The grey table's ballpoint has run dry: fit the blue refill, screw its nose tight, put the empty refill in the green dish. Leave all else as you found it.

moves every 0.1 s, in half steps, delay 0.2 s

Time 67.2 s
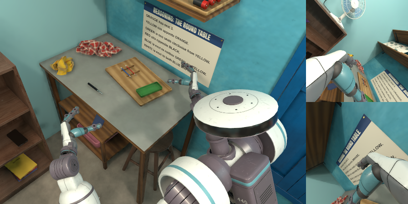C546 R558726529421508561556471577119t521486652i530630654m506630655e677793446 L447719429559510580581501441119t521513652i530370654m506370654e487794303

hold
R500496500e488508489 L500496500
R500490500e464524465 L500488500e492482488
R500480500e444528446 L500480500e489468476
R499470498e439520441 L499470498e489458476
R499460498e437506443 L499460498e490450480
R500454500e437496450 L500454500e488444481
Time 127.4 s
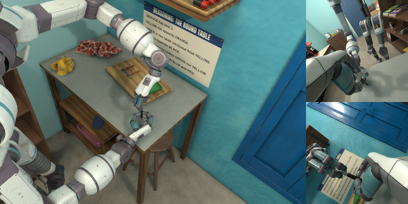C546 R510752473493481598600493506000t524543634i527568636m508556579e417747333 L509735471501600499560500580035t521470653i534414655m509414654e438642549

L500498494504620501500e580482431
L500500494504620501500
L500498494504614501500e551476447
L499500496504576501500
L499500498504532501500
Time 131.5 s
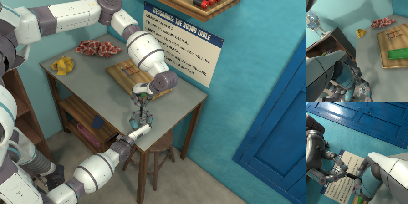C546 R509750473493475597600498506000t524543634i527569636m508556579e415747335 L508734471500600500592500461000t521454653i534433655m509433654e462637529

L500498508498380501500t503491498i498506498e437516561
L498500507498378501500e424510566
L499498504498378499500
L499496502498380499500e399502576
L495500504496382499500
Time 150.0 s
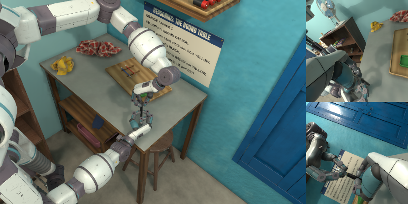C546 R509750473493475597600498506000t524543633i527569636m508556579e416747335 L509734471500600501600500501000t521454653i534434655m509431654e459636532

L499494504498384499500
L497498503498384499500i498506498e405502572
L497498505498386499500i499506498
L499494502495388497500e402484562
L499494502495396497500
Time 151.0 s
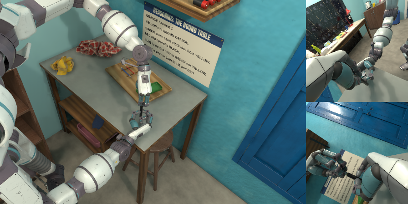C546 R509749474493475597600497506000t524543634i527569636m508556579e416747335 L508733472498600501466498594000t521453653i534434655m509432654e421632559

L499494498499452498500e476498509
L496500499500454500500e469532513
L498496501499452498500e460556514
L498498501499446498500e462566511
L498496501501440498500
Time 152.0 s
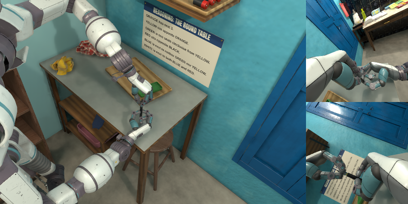C546 R509750474493475597600498506000t524543634i527569636m508556579e415747335 L507733471499600499402499519000t521453653i534434655m509432653e410644562

L501500496504394499500e595548447
L501500496504424501500
L501498498504468501500
L498498501
L496496501t501493498m499502499
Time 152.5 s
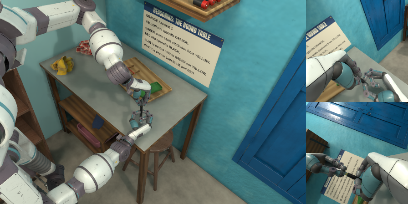C546 R509749473494475597600498506000t524543634i527569636m508556579e415747335 L508733470501600498419500442000t522452653i534434655m509432653e426654554

L498496501502500501500t500495499i499504499m499502500
hold
hold
hold
hold
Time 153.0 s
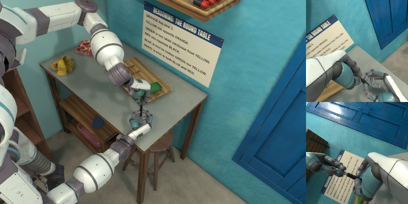C546 R509750474493475597600498506000t524543634i527569636m508556579e415747335 L507732471500600500421500439000t521453653i534435655m508432654e428655553

hold
L498500501
L498500501
hold
hold
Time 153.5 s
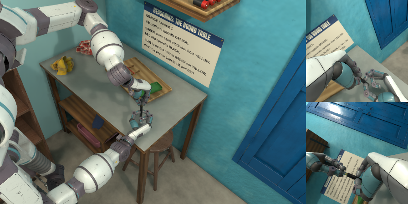C546 R509750474493475597600498506000t524543634i527569636m508556579e415747335 L507732471500600500421500439000t521453653i534435655m508432654e428655553

L498496499504500493500
L496488499508500485500
L495470497507500488500t501493498i498505498m500503499
L498452499505500494500e503480503
L500442500e503470503
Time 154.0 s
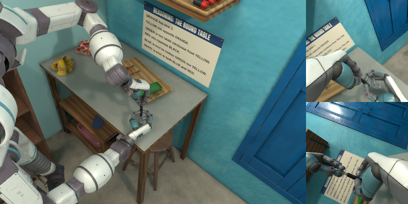C546 R509750474493475597600498506000t524543634i527569636m508556579e415747335 L507732471503600502421504439000t521453653i534435655m508432654e428655553

L499446498e501474504
L499468498e501486502
Le501496502
hold
hold
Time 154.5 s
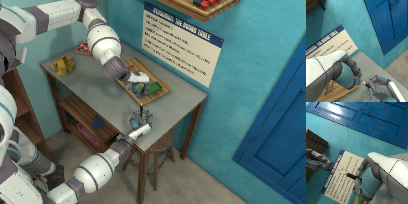C546 R509750473493475597600498506000t524543634i527569636m508556579e415747335 L507719470508600505421509440000t521453653i534435655m508432654e428650553

hold
hold
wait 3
L512500513500514500500
L527500527500530500500
L538500543499544498500
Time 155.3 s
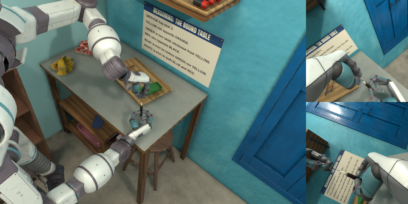C546 R509750474493475597600498506000t524543634i527569636m508556579e415747335 L507719470508600505421509440000t521453653i534435655m508432654e428650553

L544502551498554499500e424466539
L548502557498560499500t501492497i499505498m500503498e423464537
L552502557498564499500t501491497e433468528
L552502557498564499500e446470522
L552498557498562499500
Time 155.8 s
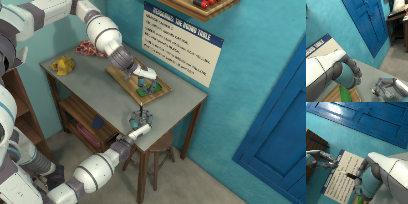C546 R509750474493475597600498506000t524543634i527569636m508556579e416747335 L515720479508600503405508470000t521453653i534435655m508433654e413644561

L546502551498554499500
L542498544497546497500e501470502
L537500539497542497500e512466499
L534502538498538499500
L533508534498536501500
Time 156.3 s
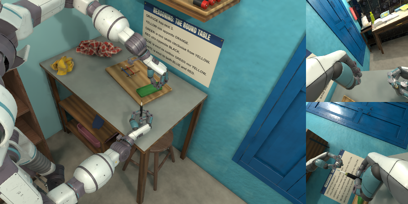C546 R509750474493475597600498506000t524543634i527569636m508556579e415747335 L529721494507600498404508527000t521452653i534435655m509433654e407636564

L533510534498536501500
L534522536500536500500e524540489
L534540538500538500500e526568484
L532558538499540498500
L527576529499534498500
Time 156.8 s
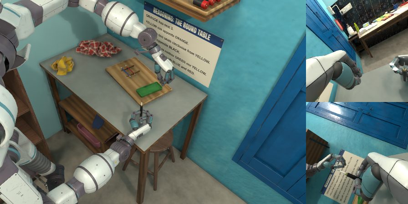C546 R509749473493475597600498506000t524543634i527569636m508556579e415747335 L537723503506600494418508557000t521452653i534435655m509433654e413636562

L521594521500522500500
L512604511500512500500e532556474
L504606505e522552477
L500600500e517548478
L498592501e513548480
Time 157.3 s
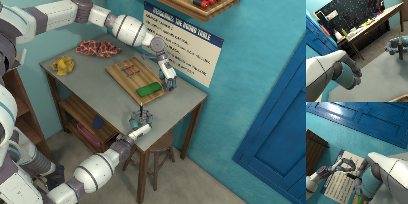C546 R509750474493475597600498506000t524543634i527569636m508556579e415747335 L543745509504600492435509576000t521452653i534435655m509433654e423654555

L500572500e509538483
L500554500t501493498m500503499
Rt500510496 L500534500t501492498
L498524501502500499500t501495499i499504499m500502500
L500512500
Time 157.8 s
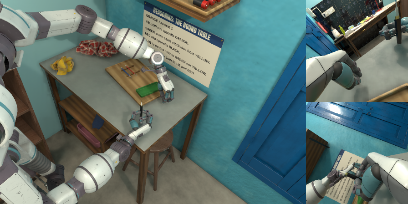C546 R509750474493475597600498506000t524543634i527569636m508556579e415747335 L544766509505600492436509576000t521452653i534435655m509433654e426666550

hold
hold
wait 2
L500502500
L500504500
L500504500
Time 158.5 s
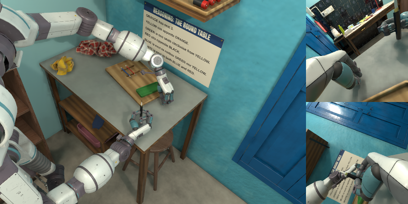C546 R509750473493475597600498506000t524543634i527569636m508556579e415747335 L543769509505600492436509576000t522453653i534435655m509432654e427667549

L500504500
L500504500
L500506500
L500504500
L500504500
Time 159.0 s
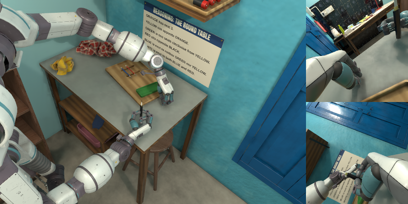C546 R509750473493475597600498506000t524543634i527569636m508556579e415747335 L543770509505600492436509576000t522453653i534435655m509432654e427668549

L500504500
L500504500
L500504500
L500500500
hold
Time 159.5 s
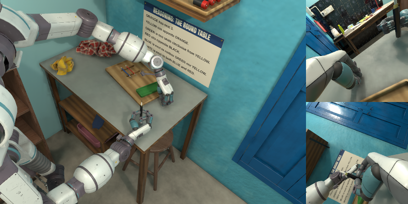C546 R509750473493475597600498506000t524543634i527569636m508556579e415747335 L543771509505600492436509576000t522452653i534435655m509432654e427669549

hold
hold
hold
hold
L500502500
L500504500
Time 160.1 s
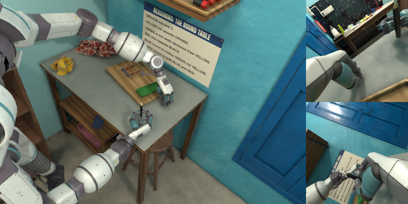C546 R509750473493475597600498506000t524543634i527569636m508556579e415747335 L543771509505600492436509576000t522453653i534435655m509432654e427669549

hold
L500504500t501493498m500503498
Lt501492497i498505498
Lt501491497
Lt501503499i500497500m500500501
Lt502502499
hold
Lt502504500i500497500m500500499
Lt500507501
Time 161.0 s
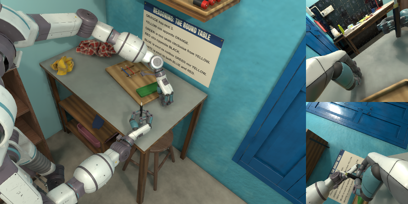C546 R509750473493475597600498506000t524543634i527569636m508556579e415747335 L543772509505600492436509576001t522454652i534433655m509432654e427669548

Lt498507501
Lt497506501i501498500
Lt497506501i502498500
Lt498508501i502498500
Lt499509501i501497500
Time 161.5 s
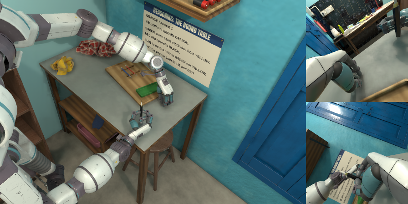C546 R509750473493475597600498506000t524543634i527569636m508556579e415747335 L543772509505600492436509576009t522461653i534430655m509433653e427669548

Li500496501
Lt500505501i500495501
Lt501500500i501495501
Lt501493500i498498499m500491501
L501504504t501496500i497496499m500487501
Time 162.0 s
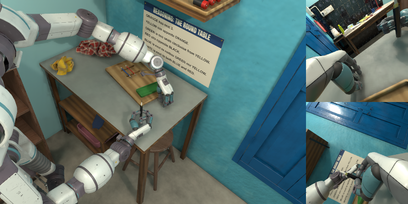C546 R509750473493475597600498506000t524543634i527569636m508556579e415747335 L543772509505600492436509576018t521467653i536425656m509432653e427669548

L503502503t501500500i497494499m500485501
Lt500507499i499490499m500487500
L502496499t500512499i500489500m500489500
L501480502t499517499i500489500m500489500
L501458502t500516500i500489500m500489500
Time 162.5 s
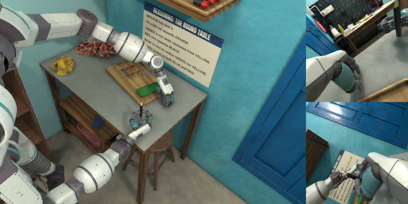C546 R509750473493475597600498506000t524543634i527569636m508556579e415747335 L544772510505600493436509576028t522465653i533417654m509417654e427669548

L500438500t500509500i500492500
L499434496t500503501e491460517
L500456500
L500484500t500499500
Lt500499500
